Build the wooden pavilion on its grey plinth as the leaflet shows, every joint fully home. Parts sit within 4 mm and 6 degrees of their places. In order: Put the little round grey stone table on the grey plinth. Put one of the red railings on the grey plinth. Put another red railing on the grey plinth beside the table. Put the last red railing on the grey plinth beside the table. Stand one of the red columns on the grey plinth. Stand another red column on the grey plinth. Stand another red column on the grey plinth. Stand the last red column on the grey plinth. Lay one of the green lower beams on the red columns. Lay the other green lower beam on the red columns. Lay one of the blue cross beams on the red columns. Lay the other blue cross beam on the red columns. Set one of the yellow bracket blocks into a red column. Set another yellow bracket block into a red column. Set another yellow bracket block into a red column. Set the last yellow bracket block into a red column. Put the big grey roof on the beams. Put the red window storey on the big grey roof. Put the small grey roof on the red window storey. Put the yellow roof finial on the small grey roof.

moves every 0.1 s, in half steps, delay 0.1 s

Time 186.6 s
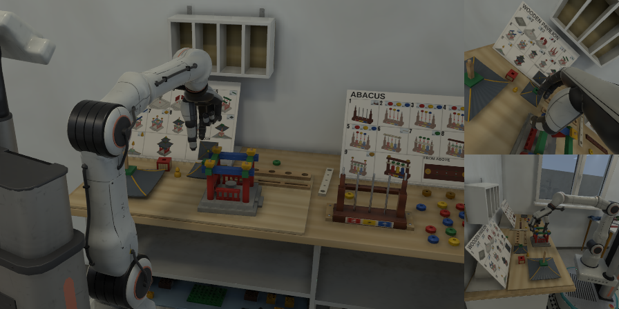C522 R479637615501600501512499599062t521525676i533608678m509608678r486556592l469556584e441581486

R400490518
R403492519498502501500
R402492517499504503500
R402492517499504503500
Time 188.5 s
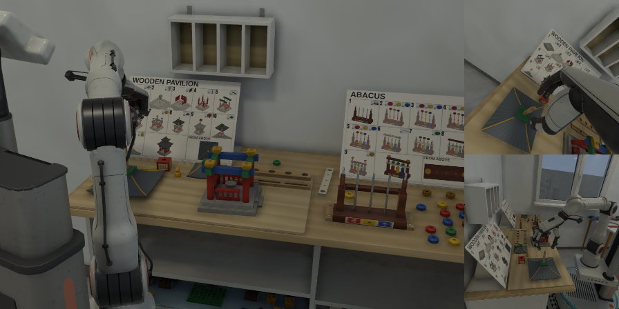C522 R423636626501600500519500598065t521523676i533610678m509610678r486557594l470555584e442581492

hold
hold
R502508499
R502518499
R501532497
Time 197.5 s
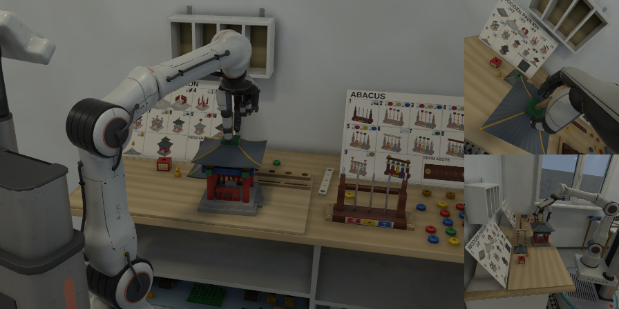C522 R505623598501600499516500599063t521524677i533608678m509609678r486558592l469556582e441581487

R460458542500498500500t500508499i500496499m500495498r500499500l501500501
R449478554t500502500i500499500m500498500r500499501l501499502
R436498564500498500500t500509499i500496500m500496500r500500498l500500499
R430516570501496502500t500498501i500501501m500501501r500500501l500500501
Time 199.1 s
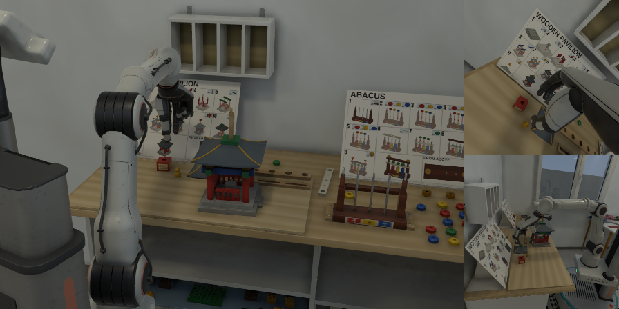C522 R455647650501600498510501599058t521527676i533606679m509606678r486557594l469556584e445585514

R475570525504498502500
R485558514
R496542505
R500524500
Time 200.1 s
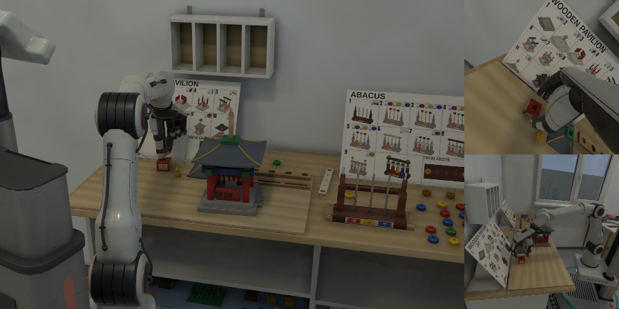C522 R450663656500600499509501600058t521527676i533606679m509606678r486557594l469556584e445587520

hold
R502496499
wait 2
R501504497
R501512497
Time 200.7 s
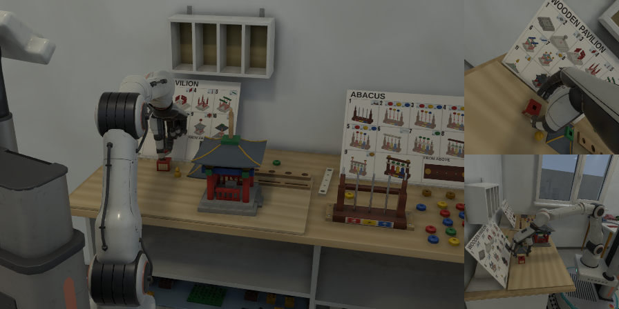C522 R450663656500600499509501600058t521527676i533606679m509606678r486557594l469556584e445587521

R501524497
R501532497
R501534497
R502528499t500503500i500496499m500497500
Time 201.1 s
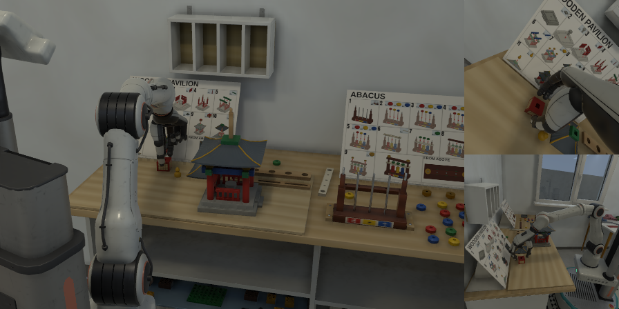C522 R450669656500600499509501600058t521527676i533606679m509606678r486557594l469556584e445587521

R502518499t500505500i500493499m500495500
R501506497i500494500m500495500
R501500497t500504500i500496500m500495500
Rt500503500i500496500m500495500
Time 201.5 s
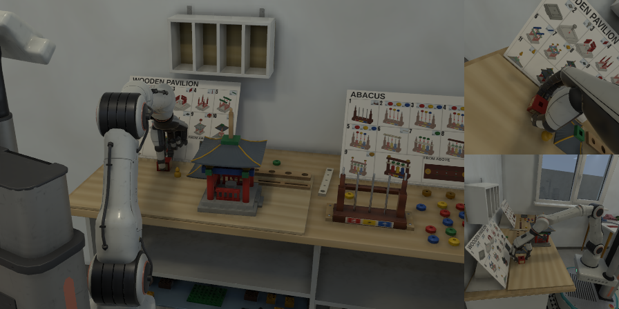C522 R450673656500600499509501600048t521531676i533600678m509601678r486557594l469556584e445587522

Rt500503500i500495500m500495500
Rt500504500m500495500
Rt500499500i500501500m500495500
Rt500505499i500498499m500498499r500500499l501500499
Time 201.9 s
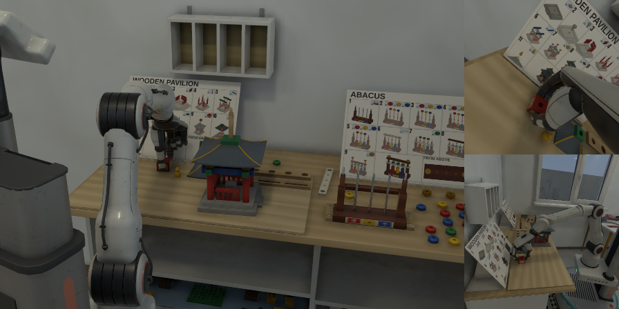C522 R450673656500600499509500600042t521533677i534596678m509596678r486557594l469556584e445587522

Rt501510498i499495499m500496498r500500496l501500496
Rt501517496i499493498m500495497
Rt501515497i499494499m500494498r500500496l501501496
Rt501515497i499493499m500493498r500500496l501501496
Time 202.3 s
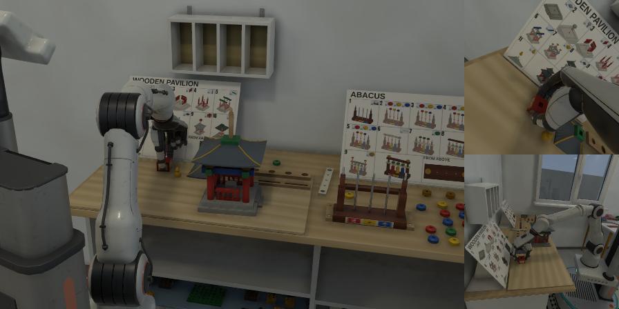C522 R450673656500600499509501600040t522535676i533596678m509596678r486557591l470556581e445587522

R501494497r500501496
R502480496r500501496l500501497
R502460496r500501496l500501497
R505436492
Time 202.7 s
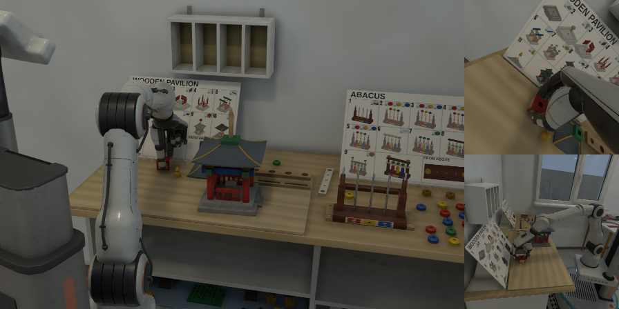C522 R450671656500600499509500600039t522535676i533596678m509596678r486558586l470557577e445587522

R510418489r500501496l500501497
R519408481
R523402473
R531400466500502500500r499502498l500501498
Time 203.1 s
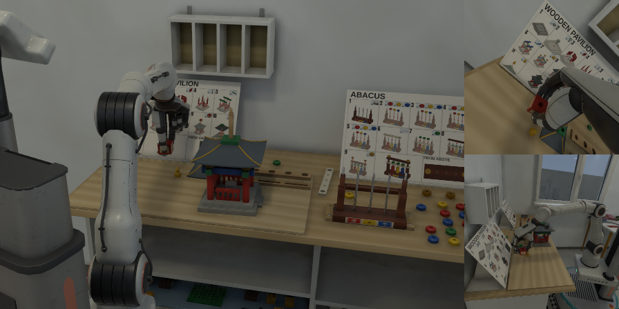C522 R452656654500600500509500600039t522535676i533596678m509596678r486558582l469559574e445586518

R537406460
R542412454
R546414450r500502499
R551420446497502499500
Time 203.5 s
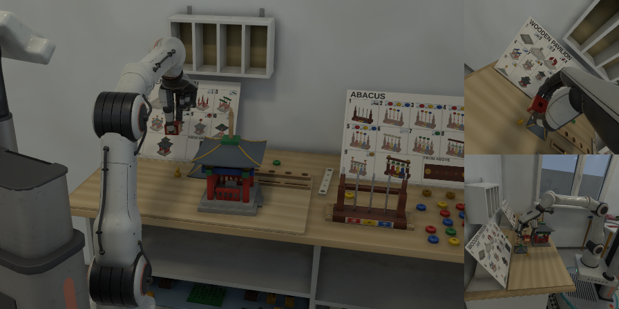C522 R459636646500600501510499599039t522535676i533596678m509596678r485560580l469560572e446584511

R555422444
R557430440498502501500
R560430438
R559436437497502499500
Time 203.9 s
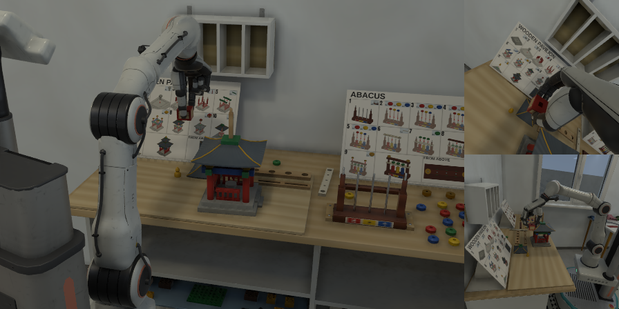C522 R472618633500600501512499599039t522535676i533596678m509596678r486561579l469560572e446582504

R561438436
R563440434497502499500
R566442432
R566444432497502499500
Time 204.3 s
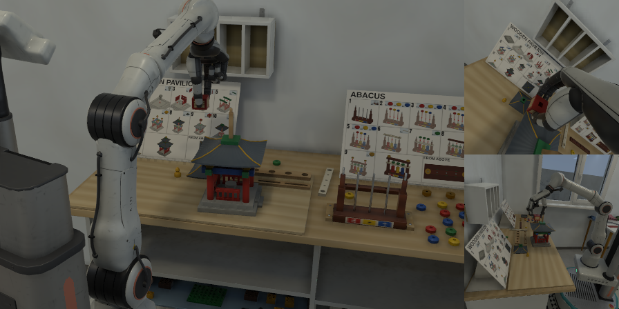C522 R485605619500600500513500599039t522535676i533596678m509596678r486561579l469560572e447582500

R566448432497504499500
R564456433
R558468438
R551486446497502499500
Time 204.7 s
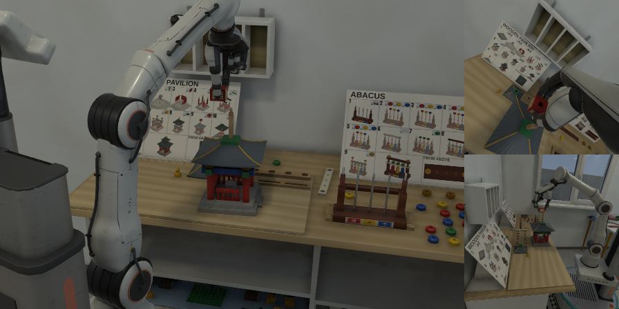C522 R499595605500600500515500599039t522535676i533596678m509596678r486561579l469560572e448582498

R540502458
R523516476
R510520489
R504514495
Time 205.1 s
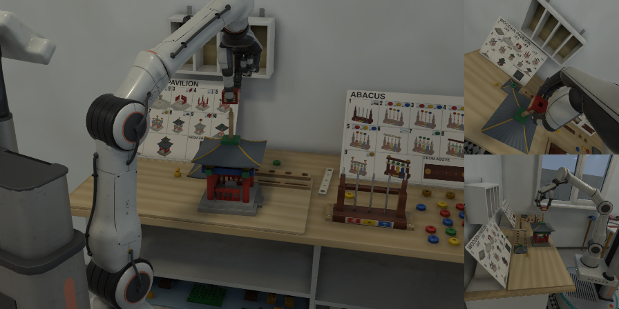C522 R505595598500600500516500599039t522535676i533596678m509596678r486561579l469560572e448581496

hold
hold
R500500500
hold
R499504498
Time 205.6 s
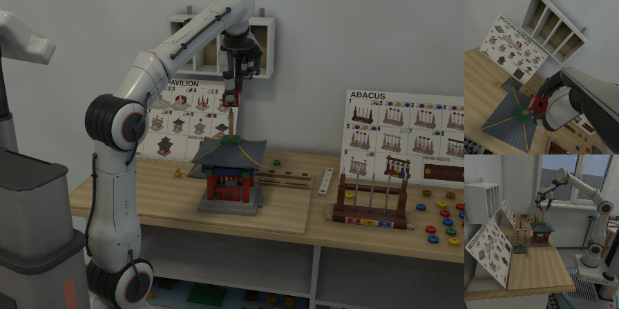C522 R506597598500600499516501599039t522535676i533596678m509596678r486561579l469560572e447581495

R498506497
R498508497
R498508497
R499514498
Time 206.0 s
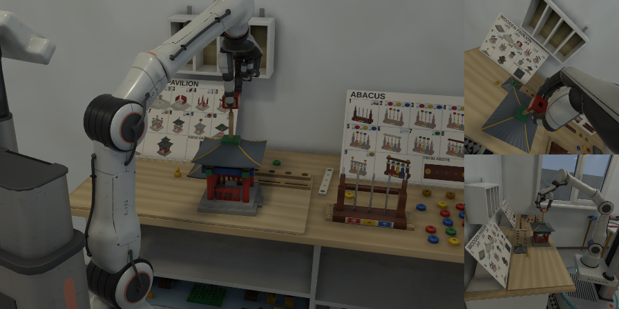C522 R506599598500600499516501599039t522535676i533596678m509596678r486561579l469560572e447581495

R500516500
R502512499
R501508497i500492498m499493498
R499504498
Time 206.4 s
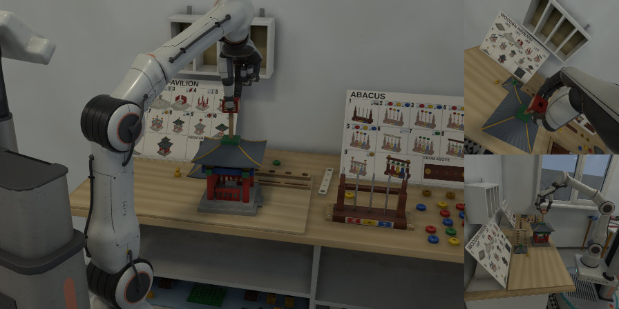C522 R505602598500600499516501599039t522535676i533596678m509596678r486561579l469560572e446581493

R499506498
R499506498
R501506497
hold
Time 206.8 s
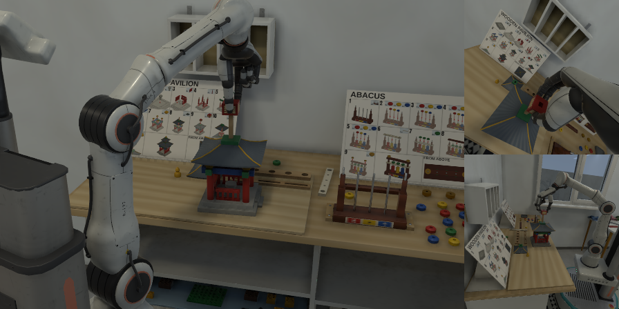C522 R505604598500600499516501599039t521535676i534595678m509596678r486561579l469560572e445581493

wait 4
R499500498
hold
hold
hold
R499504498
R499510498
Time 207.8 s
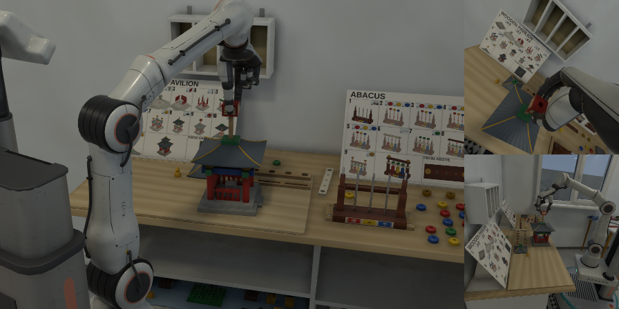C522 R505604598500600499516501599039t521535676i534595678m509596678r486561579l469560572e445581492

R499518498
R501524497
R501534497
R501542497
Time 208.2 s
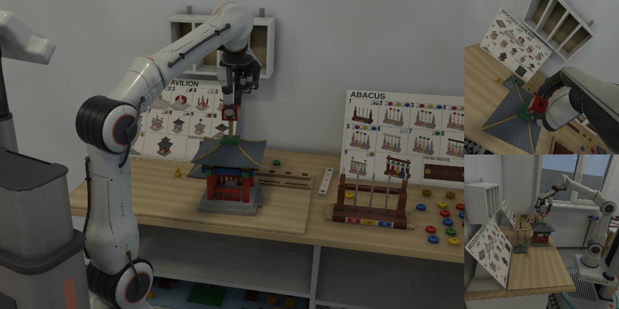C522 R505608598500600499516501599039t521535676i534595678m509596678r486561579l469560572e444581491

R499544498
R500542500
R500534500
R499526498
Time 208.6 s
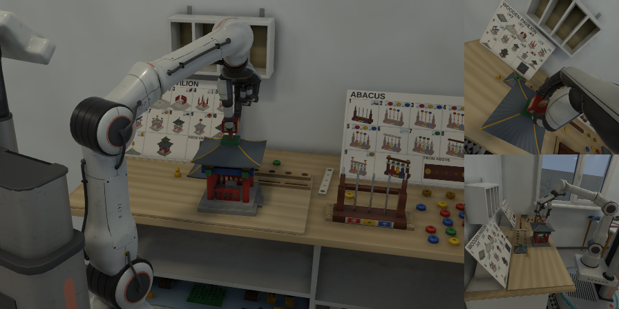C522 R505618598500600499516501599039t521535676i534595678m509596678r486561579l469560572e442581489

R499514498
R499508498t500510498i499494498m500495498
R501504497t500503499i500498499m500498499
R501504497t500499500i500501500m500501500
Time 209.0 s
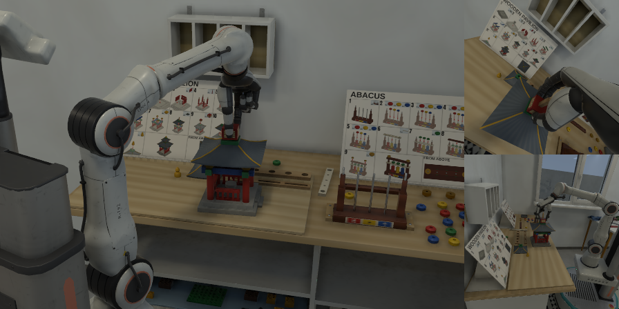C522 R505622598500600499516501599039t521535676i534595678m509596678r486561579l469560572e441581488

Rt500499500i500502500
Rt500499500i500502500m500502500
Rt500498500i500502500m500503500
Rt500494500i500507500m500507500r500499502l500499502
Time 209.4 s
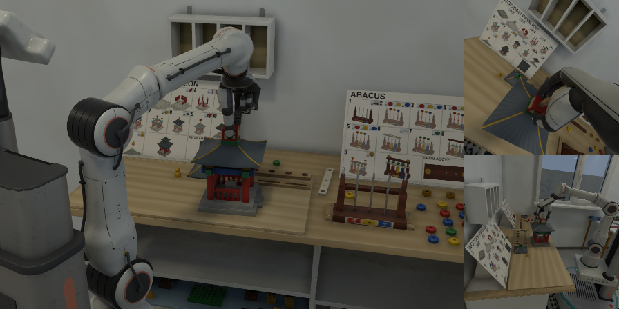C522 R505622597500600499516501599043t521533676i534598678m509598678r486561579l469560572e441581488

Rt500493500i500508500m500508500r500500505
R500498500t500496500r500497508l500498506
Rr500499504l501497509
R499494498r500496506
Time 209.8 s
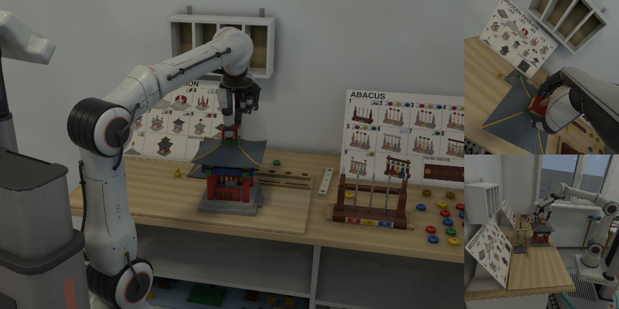C522 R505622598500600499516501599057t521527676i534605678m509606678r486559586l468558576e441581488

R497480499r500497505l501500504
R490464504l501500503
R479452511r500500503
R465452520500502500500t500504500i500496500m500495500r500501503l501499502
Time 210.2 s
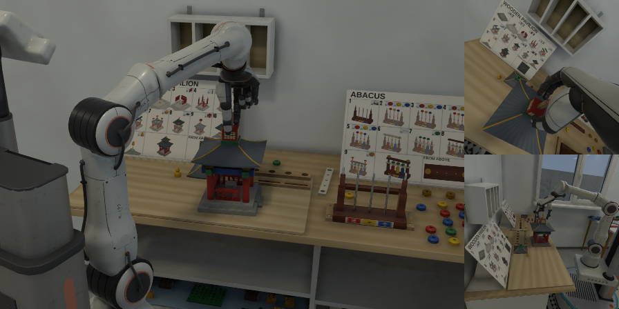C522 R504617598500600499516501599058t521527676i534606678m509606678r486556591l469556583e441581488

R448464533
R436482548500502500500t500504500i500495500m500495500
R432500561500502500500t500503500i500496500m500497500
R440516571t500503500
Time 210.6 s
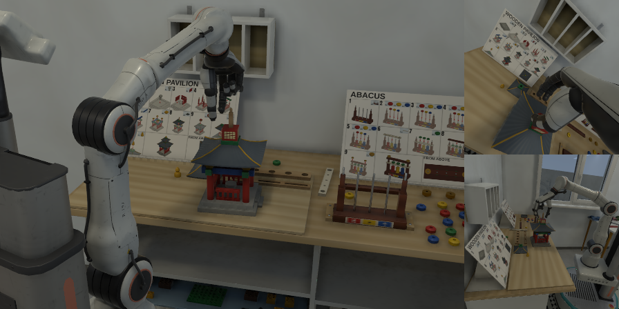C522 R494611605500600499517501599049t521531676i534602678m509601678r486557594l470555584e443581490

R452530578503502501500t500501500i499499500m500498499
R467538582503504501500t500499500m500499500
R481546586t500501500i500499500m500499500
R495556581503502501500t501507499i500496499m500497499r500501497l500500498
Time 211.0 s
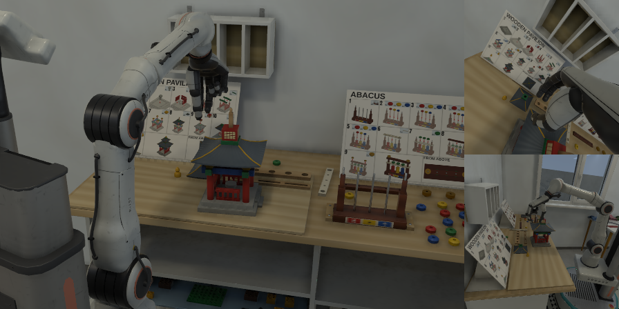C522 R483617622501600498519502598045t521533676i533599678m509599677r486557594l470555584e446581498

R506562574t500500501i501500500m501500500r500500501l500500501
R512570568503502501500t500500501i500501500m500501500r500500501l500500501
R515578557i500502501
R515584547504502500500
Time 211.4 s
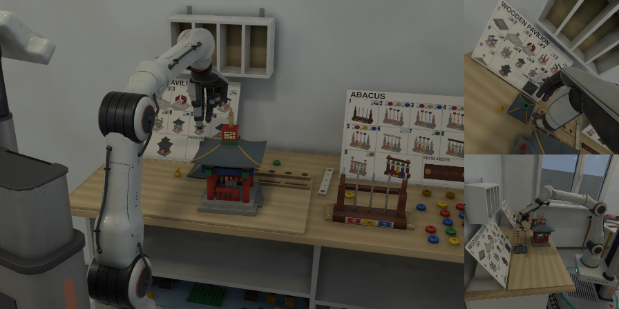C522 R484632640501600498521502598044t521534677i534598678m509599678r486557594l469555585e449584510

R514586534
R512586523
R510570512
R508554505
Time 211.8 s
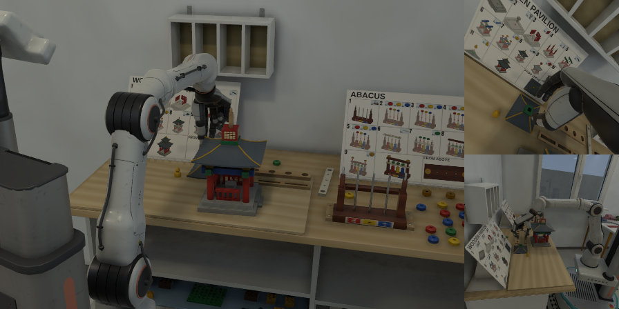C522 R486650648501600498521502598044t521534677i534599678m509599678r486557594l469555585e451586517

R504540500
R503528498
R502512496
hold
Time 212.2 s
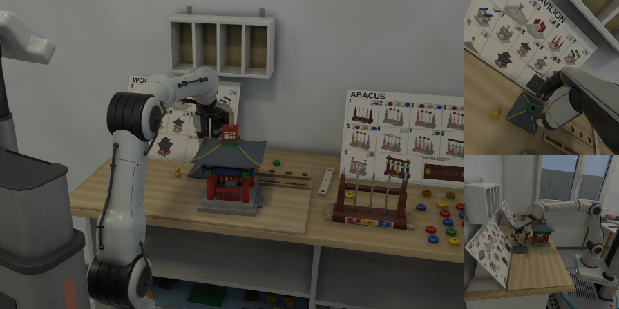C522 R486658648501600499521501598044t521534677i534599678m509599678r486557594l469555585e452586518

R501498497
hold
R501500497
R501506497
R501516497
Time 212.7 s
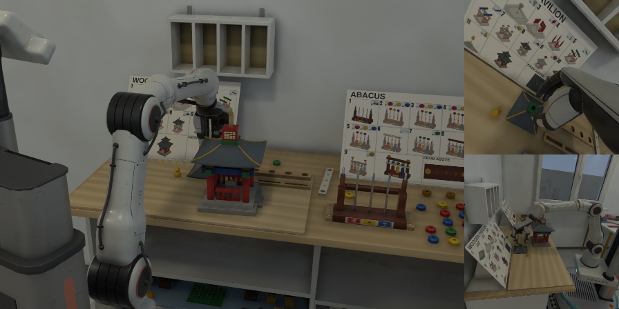C522 R486659648501600499521500598044t521534677i534599678m509599678r486557594l469555585e452586518

R501528497
R502534499
R501532497
R499524498t500507500i500495500m500496501
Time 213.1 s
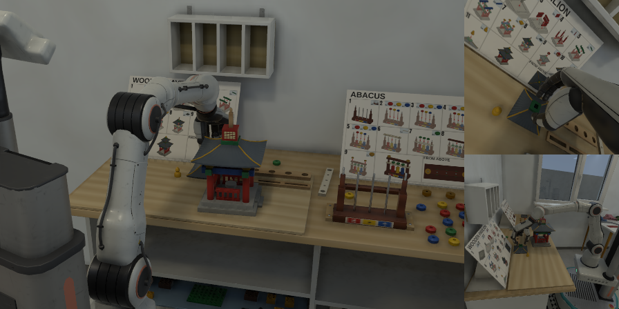C522 R487665648501600499521501598044t521534677i534599678m509599678r486557594l469555585e452586518

R499514498i500494500m500496501
Rt500507500i500494500m500495500
R501498497t500506500i500494500m500494500
R501498497t500505500i500494500m500494500
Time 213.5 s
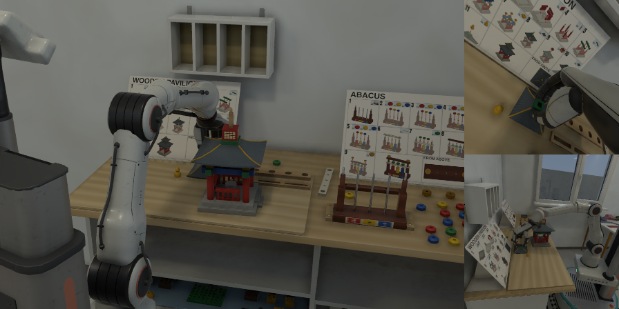C522 R486669648501600499521501598034t521540677i534594678m509596679r486557594l469555585e452587519

Rt500506500i500499500m500494500
Rt500506498i500497499m500497498r500500499l501500499
Rt501513496i499493498m500494497r500500496l501501496
Rt502519494i498489497m500491496
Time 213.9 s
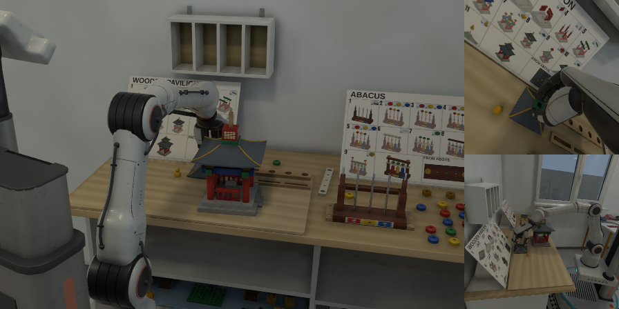C522 R486668648501600500521500598027t521543677i534591679m509592679r486557594l470555584e452586519

R501496497t502519494m499490496r500500496l501501496
Rt502520494m499489496r500500496l501501496
R501494497i499489497r500500496
Rr500501496l500501497
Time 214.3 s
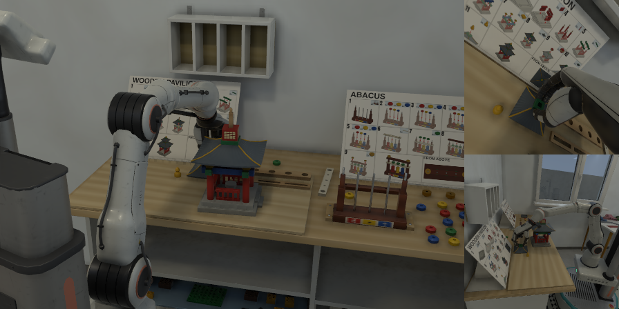C522 R486668648501600500521500598025t521545677i533590678m509592678r486557588l470557579e452586519

Rr500501496l500501497
hold
Rr499501496l500501497
hold
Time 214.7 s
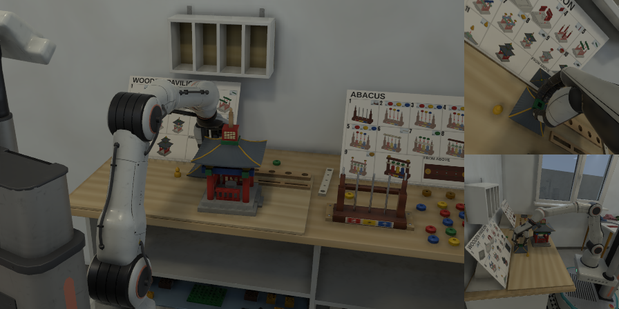C522 R486668648501600500521500598025t521545677i534590678m509591678r486558584l470558576e452586519

R499490498r499501497l500501497
R499476498
R501452497r500502498
R501426497
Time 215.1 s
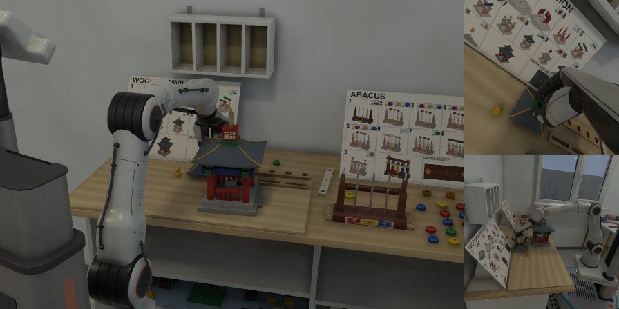C522 R486666648501600499521500598025t521545677i534591678m509591678r486559580l469559573e452586518

R501408497
R501394497
R502390496
R502386492
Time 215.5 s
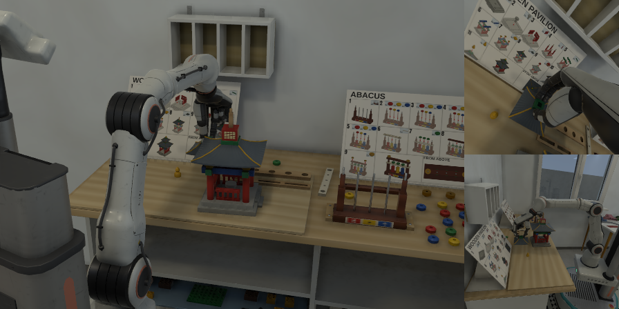C522 R486645648501600500522500598025t521545677i534591679m509591678r486560580l469559572e452586517

R505388485
R507392477
R510394468
R514400458501498502500
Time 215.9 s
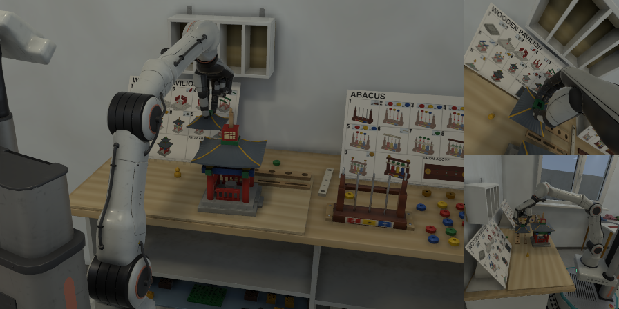C522 R488622645501600500522500598025t521545677i534591679m509591678r486560580l469559572e452586518

R519404448
R522410437500498500500
R523422428500496500500
R530432420500496500500
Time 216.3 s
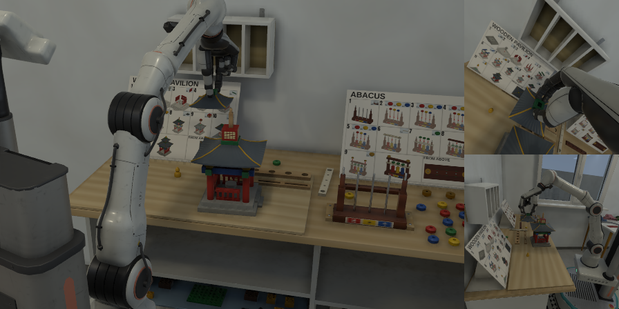C522 R491604635501600501521499598025t521545677i534591679m509591678r486560580l469559572e453586515

R533440410500496500500
R535448405500496500500
R535458405500496500500
R535470405
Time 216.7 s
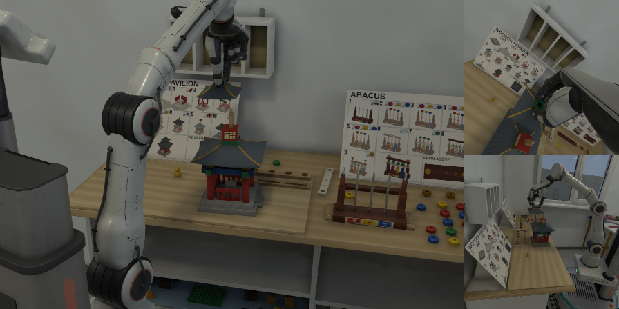C522 R499590615501600503517497598025t521545677i534591679m509591678r486560580l469559572e453583507

R529486415498496501500
R524508433
R518522453497498499500
R508528476
